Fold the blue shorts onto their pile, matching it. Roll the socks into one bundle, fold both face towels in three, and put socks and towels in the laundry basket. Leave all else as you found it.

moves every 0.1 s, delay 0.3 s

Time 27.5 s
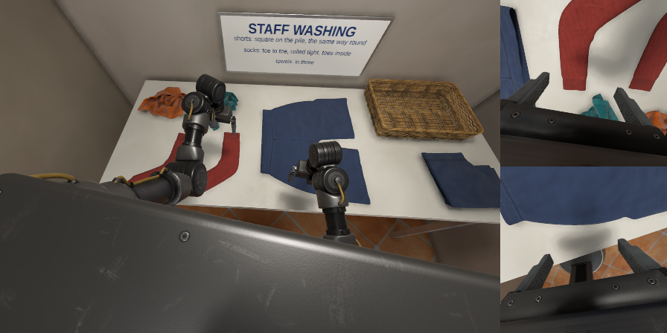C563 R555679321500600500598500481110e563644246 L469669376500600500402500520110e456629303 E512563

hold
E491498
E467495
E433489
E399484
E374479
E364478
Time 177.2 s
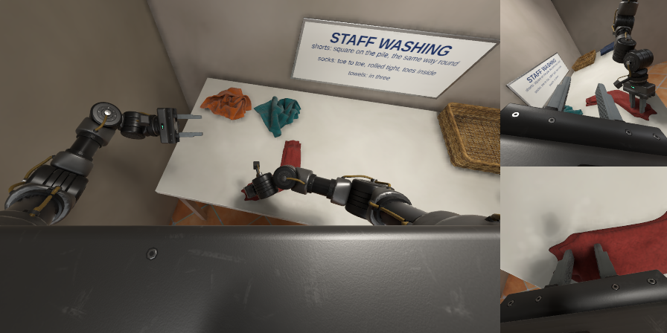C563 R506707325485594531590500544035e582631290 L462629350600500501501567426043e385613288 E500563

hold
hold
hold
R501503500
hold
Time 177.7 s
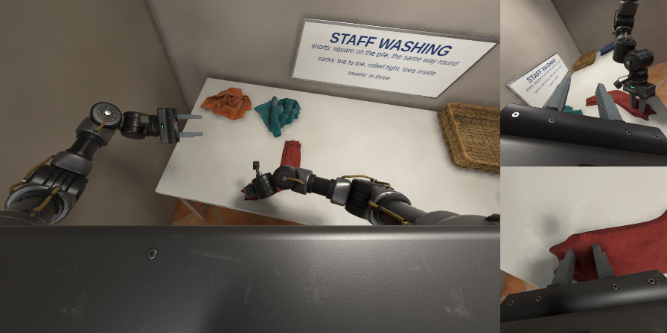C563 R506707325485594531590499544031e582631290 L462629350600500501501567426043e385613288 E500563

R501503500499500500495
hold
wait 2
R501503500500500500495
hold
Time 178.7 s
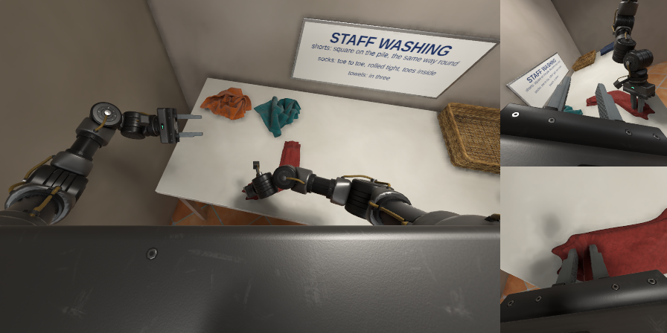C563 R506707325485594531590500544021e582631290 L462629350600500501501567426043e385613288 E500563

hold
hold
R501504500500500500495
hold
hold
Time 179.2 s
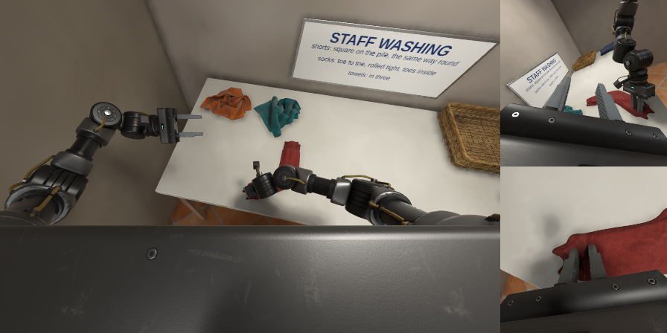C563 R506707325485594531590500544018e582631290 L462629350600500501501567426043e385613288 E500563

R501503500
R501503500499500500496
hold
R500503499
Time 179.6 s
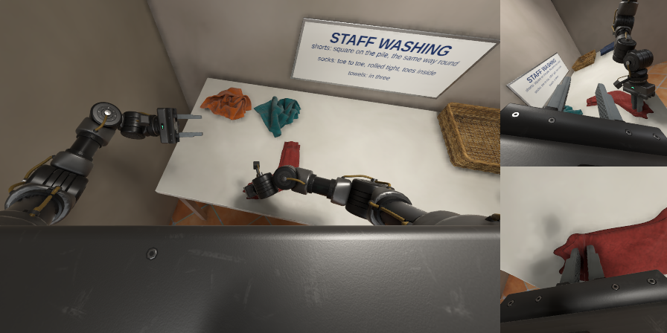C563 R506707325485594531590500544013e583630290 L462629350600500501501567426043e385613288 E500563

hold
R500504499500500500497
hold
R501503499500500500503
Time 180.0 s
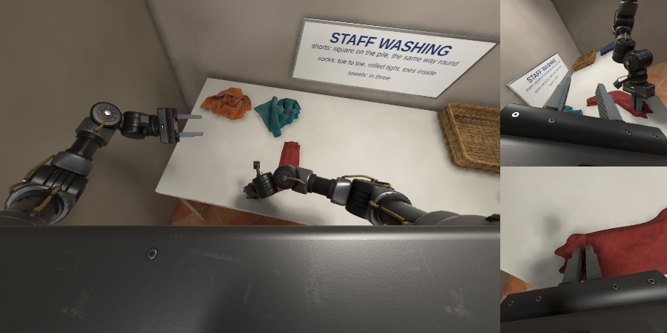C563 R506707325485594531590500544009e582631289 L462629350600500501501567426043e385613288 E500563

hold
R500503500499500500495
hold
hold
hold
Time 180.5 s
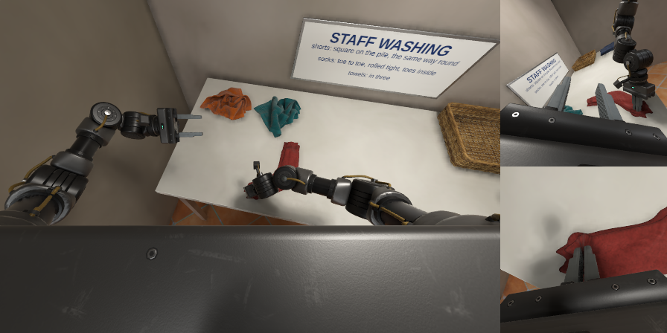C563 R506707325485594531590500544006e583631289 L462629350600500501501567426043e385613288 E500563

R501504499
hold
R501503499
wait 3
R501497500
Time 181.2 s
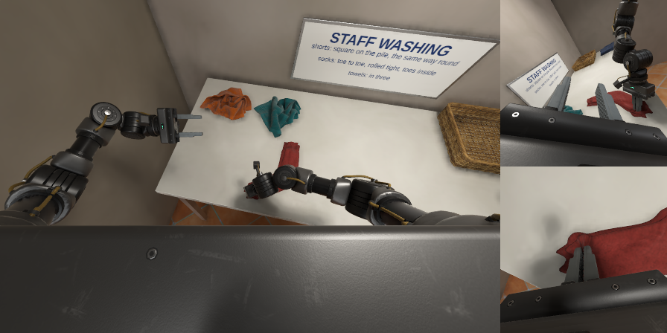C563 R506707325485594531590500544003e583631289 L462629350600500501501567426043e385613288 E500563

R502493501
R503487501
R503484501
R502484501
R502487501
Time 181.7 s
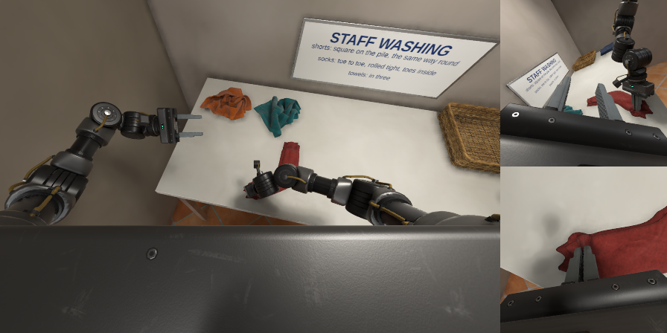C563 R507704325485594530590500544003e583631289 L462629350600500501501567426043e385613287 E500563

R501492501
hold
R500499500
hold
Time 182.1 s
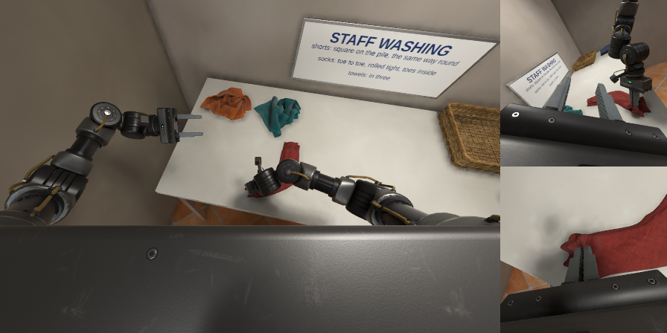C563 R508699326485594530590500544003e584631288 L462629350600500501501567426043e385613288 E500563

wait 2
R502492502502497499500
R504484503503494498500
R506478505504492497500
R506478504504492497500
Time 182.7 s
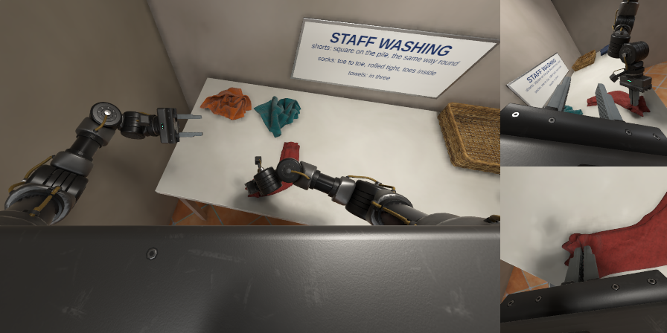C563 R508698326485594531589500545003e584631288 L462629350600500501501567426043e385613288 E500563

R505478504504492496500e499496506
R504479504504492496500e496497507
R503478505504492497500e494497507
R503478505503492497500e493497507
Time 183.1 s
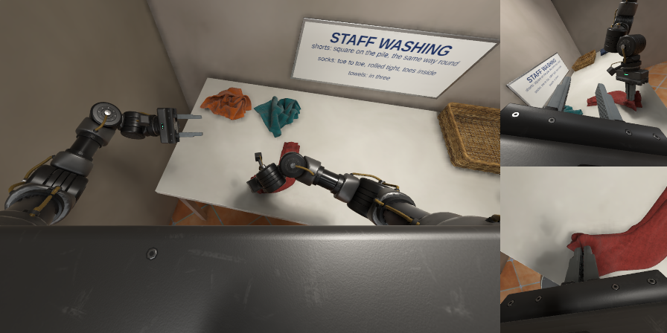C563 R510690328485593534584494554003e585630289 L462629350600500501501567426043e385613288 E500563

R502478505503492497500e493491514
R501480505503493497500e496481526
R501487503503495498500e499482524
Re501490513
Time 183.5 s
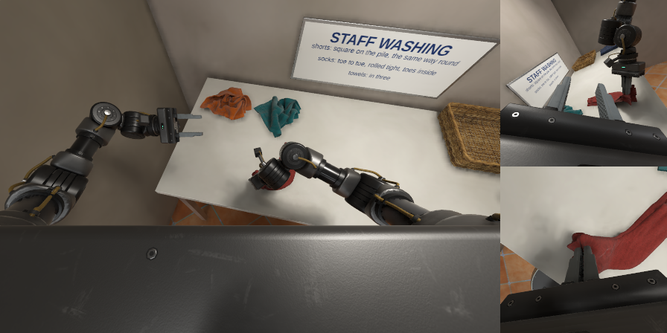C563 R511681329484592537577488562003e583628293 L462629350600500501501567426043e385613288 E500563

hold
hold
hold
hold
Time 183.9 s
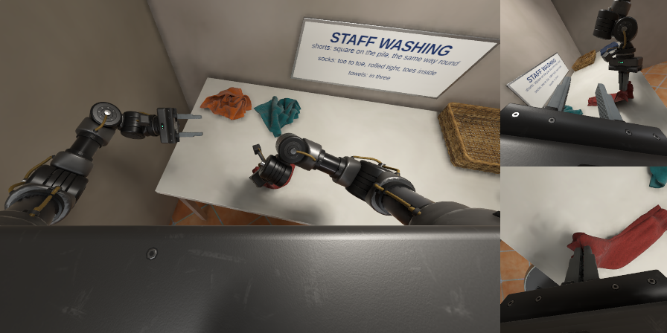C563 R511678330485591539574485565003e583623299 L462628350600500501501567426043e385613287 E500563

hold
R499491502502496497500e498475527
R499482504505492495500e495453548
R501476507507491494500e490441555
R501478507507491494500e485443547
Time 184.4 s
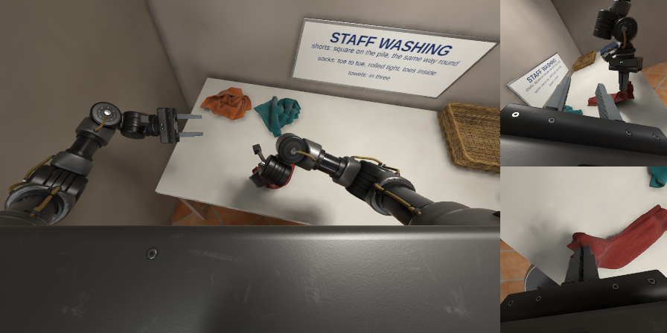C563 R511678330485591539574485565003e583621301 L462628350600500501501567426043e385613288 E500563

R501477507507491493500e480445540
R500476507507491493500e476446534
R500476507507491494500e474448527
R499477507507491494500e472451522
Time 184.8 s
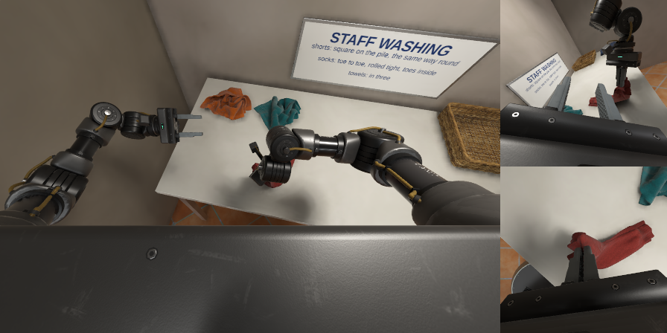C563 R511669332486588546564473571003e578600320 L462629350600500501501567426043e385613287 E500563

R499477507508491494500e471453518
R498477507508491493500e470456515
R497476508508491493500e469457511
R497477507507492494500e471460507
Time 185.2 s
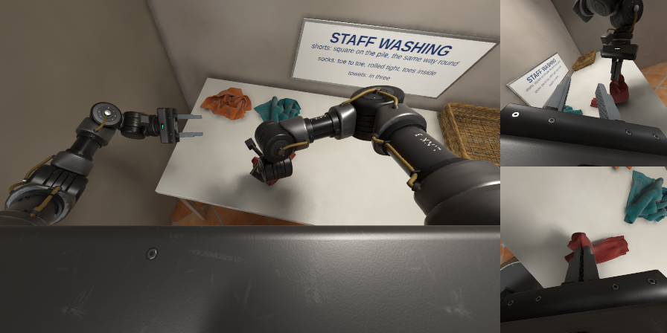C563 R511660335487584553553461575003e568581329 L462629350600500501501567426043e385613288 E500563

R497476507507492494500e472462504
R496476507508491494500e473465502
R495476508508491494500e474466500
R495476508508491494500e474465498
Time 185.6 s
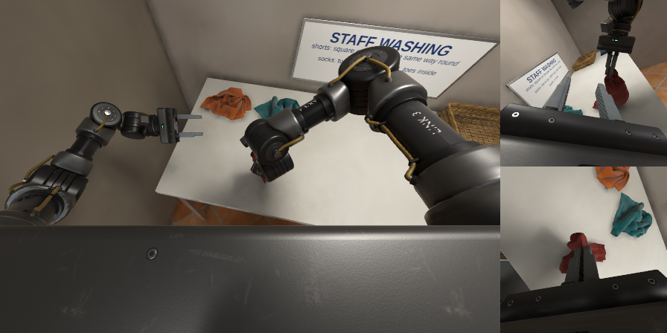C563 R510651338487579560541449576003e557565332 L462629350600500501501567426043e385613288 E500563

R495476508508491493500e472464496
R494476507508491494500e472465494
R493476507508492494500e473463491
R493476508507492494500e475464490
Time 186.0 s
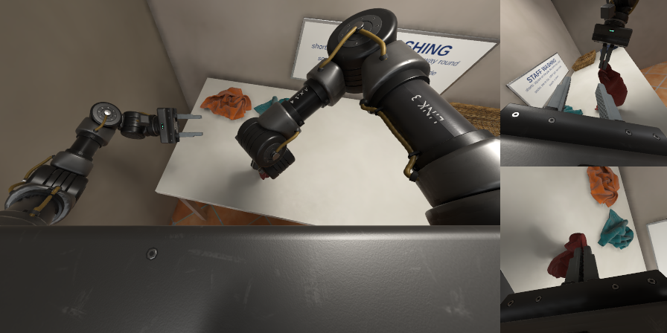C563 R508642341485574566527439574003e547552331 L462629350600500501501567426043e385613288 E500563

R492476509507491494500e476466488
R492476508508491494500
R492476508508491494500
R492477508507492494500
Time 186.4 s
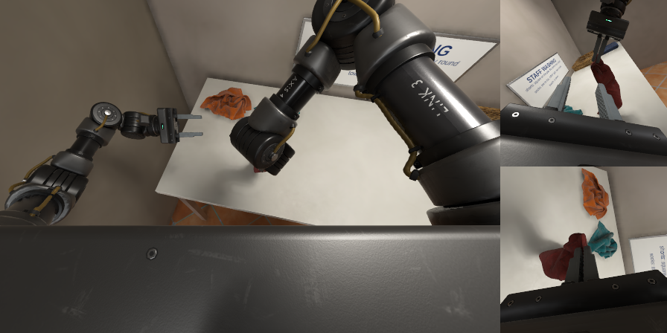C563 R505633344483568572514430570003e537538328 L462629350600500501501567426043e385613288 E500563

R494485506505494496500
hold
R500499500
hold
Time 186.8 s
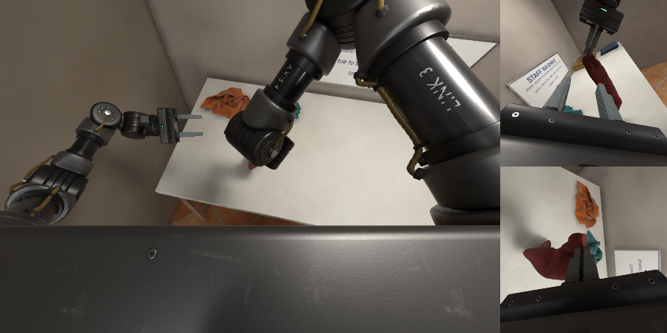C563 R502624347480562576500423563003e535531326 L462629350600500501501567426043e385613288 E500563

hold
hold
hold
hold
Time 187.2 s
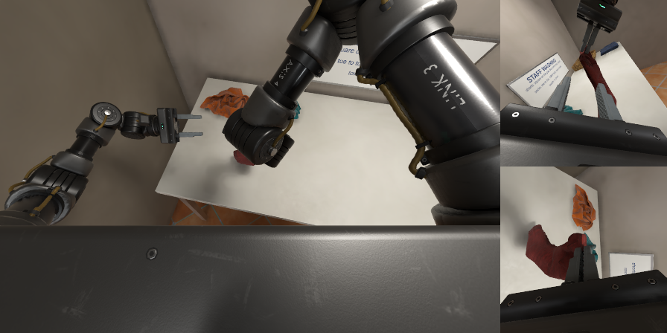C563 R502623347479561576499422562003e534531325 L462629350600500501501567426043e385613288 E500563

hold
hold
hold
hold
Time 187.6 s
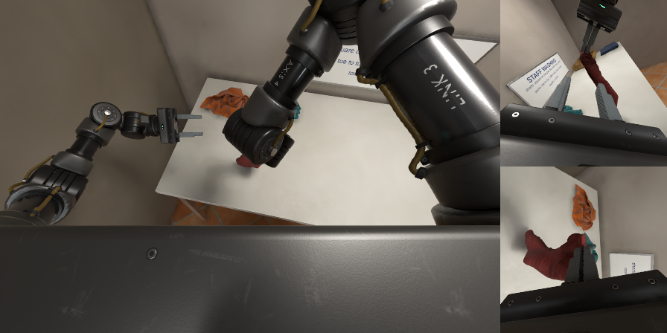C563 R502623347479561576499422562003e534531325 L462629350600500501501567426043e385613288 E500563

hold
hold
hold
hold
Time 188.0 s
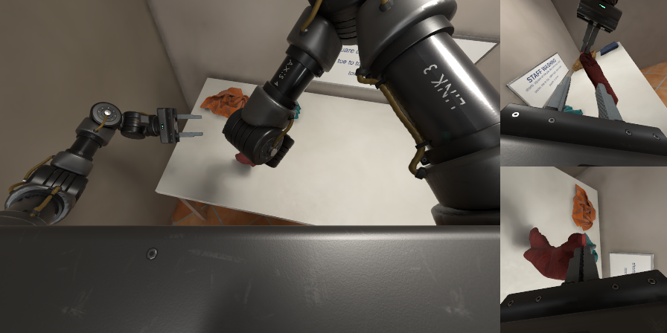C563 R502623347479561576499422562003e534531325 L462629350600500501501567426043e385613288 E500563

hold
hold
hold
hold
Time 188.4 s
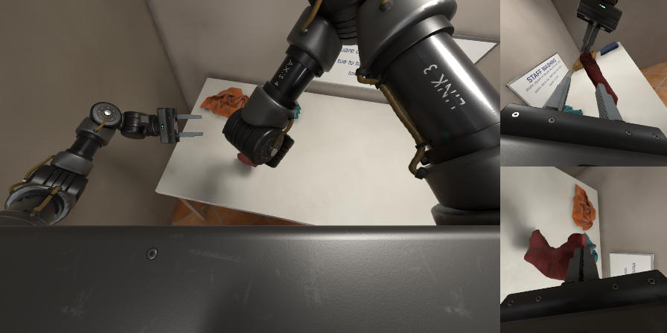C563 R502623347479561576499422562003e534531325 L462629350600500501501567426043e385613288 E500563

hold
hold
hold
hold
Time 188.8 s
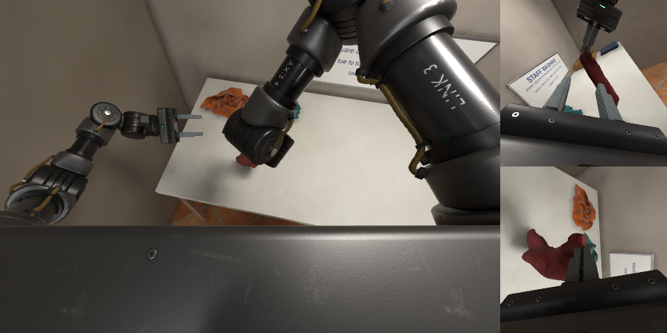C563 R502623347479561576499422562003e534531325 L462629350600500501501567426043e385613288 E500563

hold
hold
hold
hold
